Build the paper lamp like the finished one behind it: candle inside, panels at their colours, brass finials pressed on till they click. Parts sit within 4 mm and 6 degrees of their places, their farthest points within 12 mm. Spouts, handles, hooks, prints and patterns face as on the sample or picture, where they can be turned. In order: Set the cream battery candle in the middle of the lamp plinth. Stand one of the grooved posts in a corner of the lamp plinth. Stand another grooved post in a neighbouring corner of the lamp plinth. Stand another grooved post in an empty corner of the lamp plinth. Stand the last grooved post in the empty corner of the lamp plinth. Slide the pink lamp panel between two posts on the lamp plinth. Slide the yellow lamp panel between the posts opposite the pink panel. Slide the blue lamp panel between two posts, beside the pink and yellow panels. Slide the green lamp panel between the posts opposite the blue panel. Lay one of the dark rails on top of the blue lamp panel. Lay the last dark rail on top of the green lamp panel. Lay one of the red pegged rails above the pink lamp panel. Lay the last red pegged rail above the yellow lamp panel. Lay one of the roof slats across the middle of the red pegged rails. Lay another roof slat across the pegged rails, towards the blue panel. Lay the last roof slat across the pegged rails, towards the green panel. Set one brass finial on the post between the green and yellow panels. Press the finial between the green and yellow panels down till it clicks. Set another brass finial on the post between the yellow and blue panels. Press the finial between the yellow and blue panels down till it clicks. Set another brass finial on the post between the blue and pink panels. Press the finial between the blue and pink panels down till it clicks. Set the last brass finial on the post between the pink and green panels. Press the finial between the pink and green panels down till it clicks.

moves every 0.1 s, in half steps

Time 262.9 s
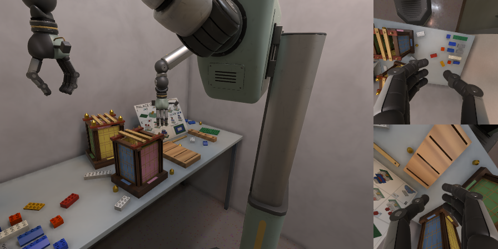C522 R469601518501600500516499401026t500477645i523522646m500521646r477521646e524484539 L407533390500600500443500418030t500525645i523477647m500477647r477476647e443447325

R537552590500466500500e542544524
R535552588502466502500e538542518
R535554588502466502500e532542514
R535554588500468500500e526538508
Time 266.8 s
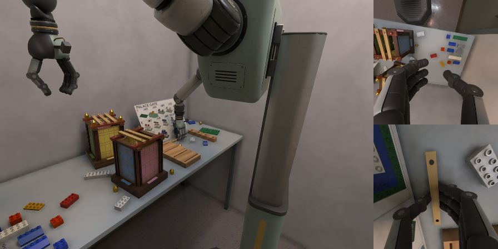C522 R491650577500600501575501434014t500482645i523514647m500514647r477514647e529527533 L407534390500600500443500418030t500525645i523477647m500477647r477476647e443447325

Rt500506498i500499499m500498499r500499499
R506500494
R506492494t500507498i500498499r500498500
R506482496
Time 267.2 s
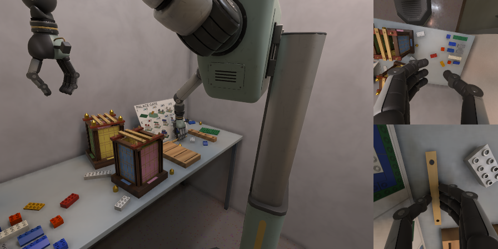C522 R491649577500600500575500434013t500483645i523514646m500515646r477515646e530526533 L407534390500600500443500418030t500525645i523477647m500477647r477476647e443447325

R502472498r500497499
R502466498i500497499m500497499
R502462498
R500468498
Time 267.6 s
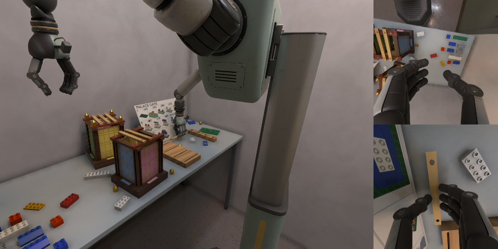C522 R491643577500600500575500434013t500483645i523514647m500515646r477515646e533519538 L407533390500600500443500418030t500525645i523477647m500477647r477476647e443447325

hold
R502496498
hold
hold
R498486486500496500500
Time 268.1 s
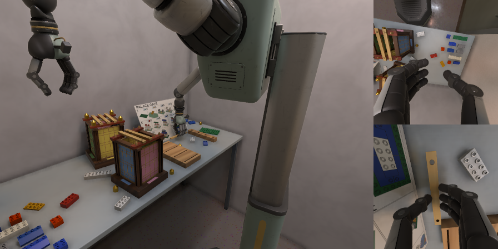C522 R491642577500600500575500434013t500483645i523514647m500515646r477515646e533518539 L407534390500600500443500418030t500525645i523477647m500477647r477476647e443447325

R494472472500492500500
R486458454500484500500
R482448434500478500500
R475440420500472500500
